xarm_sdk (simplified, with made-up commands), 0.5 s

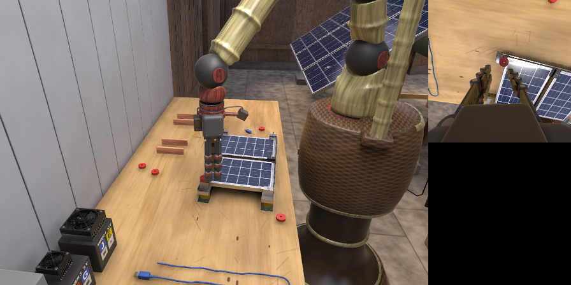R 401 443 109, 0 0 -100, 43 -90 0, 43. Base. Camera 136 1117 584, 32 -82 -47, -93 -36 -1
arm.set_servo_cartesian([401.0, 443.4, 109.1, -179.8, -0.1, 25.7])
arm.set_gripper_position(274)
base.move(0.0, 0.0, 0.0)

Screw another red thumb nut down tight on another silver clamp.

arm.set_servo_cartesian([277.4, 454.0, 106.5, -180.0, -0.2, 72.8])
arm.set_gripper_position(277)
base.move(-0.1, -0.1, 0.0)
